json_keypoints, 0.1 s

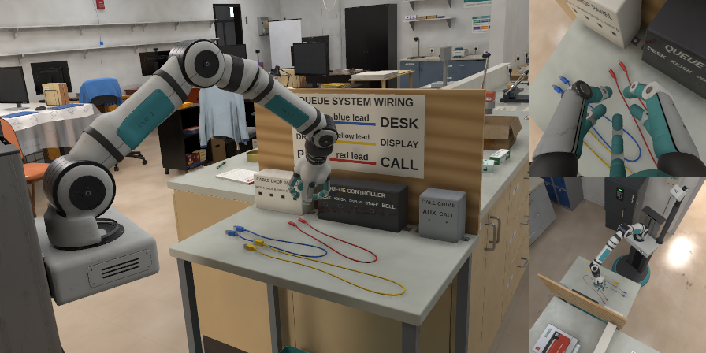R 733 135 996, 14 53 -84, 3 -85 -53, 38, tips 0 -27 147, 26 -8 146, 16 22 146, -16 22 146, -26 -8 146. Base. Camera -148 -998 1467, 52 81 -28, 82 -56 -7
{"arm": {"points": [715.8, 72.1, 1097.0, 732.0, 160.0, 1011.8, 733.8, 110.4, 981.0], "thumb": [0.0, -27.1, 146.7], "index": [25.8, -8.4, 146.4], "middle": [16.3, 21.9, 146.4], "ring": [-16.3, 21.9, 146.5], "little": [-25.8, -8.4, 146.4]}, "base": [0.0, 0.0, 0.000]}

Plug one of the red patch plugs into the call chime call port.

{"arm": {"points": [735.4, 101.9, 1070.3, 754.5, 194.2, 990.6, 752.5, 147.2, 956.8], "thumb": [0.0, -27.4, 146.2], "index": [26.1, -8.4, 146.5], "middle": [16.4, 21.9, 146.4], "ring": [-16.4, 21.9, 146.4], "little": [-26.1, -8.4, 146.5]}, "base": [0.1, 0.0, 0.000]}
